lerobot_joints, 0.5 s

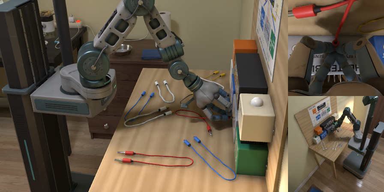R joints 41 -63 32 129 10 -25 -30, 649 15 834, 70 11 -70, 40 75 52, 6, tips 0 -17 154, 13 0 154, 0 8 150, -10 0 151. Torso joints 561. Base. Camera 676 -1212 1551, -24 85 -47, 97 25 -5
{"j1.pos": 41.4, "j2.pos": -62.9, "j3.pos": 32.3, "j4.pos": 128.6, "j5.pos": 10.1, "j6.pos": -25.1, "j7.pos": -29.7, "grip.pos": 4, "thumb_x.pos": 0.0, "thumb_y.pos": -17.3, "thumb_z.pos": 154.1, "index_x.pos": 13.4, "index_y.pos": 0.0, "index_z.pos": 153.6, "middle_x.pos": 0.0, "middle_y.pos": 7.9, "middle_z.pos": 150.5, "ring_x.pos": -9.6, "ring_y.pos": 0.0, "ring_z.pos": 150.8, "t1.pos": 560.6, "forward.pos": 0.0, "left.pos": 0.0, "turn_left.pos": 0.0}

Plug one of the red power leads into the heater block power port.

{"j1.pos": 38.9, "j2.pos": -64.4, "j3.pos": 36.8, "j4.pos": 129.8, "j5.pos": 19.7, "j6.pos": -36.2, "j7.pos": -19.4, "grip.pos": 0, "thumb_x.pos": 0.0, "thumb_y.pos": 7.8, "thumb_z.pos": 138.0, "index_x.pos": -22.0, "index_y.pos": 0.0, "index_z.pos": 123.8, "middle_x.pos": 0.0, "middle_y.pos": -21.1, "middle_z.pos": 126.4, "ring_x.pos": 19.4, "ring_y.pos": 0.0, "ring_z.pos": 126.8, "t1.pos": 560.6, "forward.pos": 0.1, "left.pos": 0.0, "turn_left.pos": 0.0}
